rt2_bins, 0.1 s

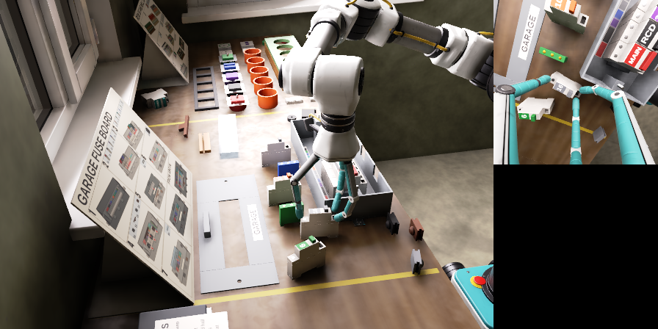R 598 86 65, 0 0 -100, -99 10 0, 51, tips 0 -65 200, 13 8 200, -13 8 200. Base. Camera 821 768 666, -7 -83 -56, -99 12 -6

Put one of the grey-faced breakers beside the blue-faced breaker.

0 128 128 128 128 128 128 186 128 133 128 126 127 128 130 126 128 128 128 128
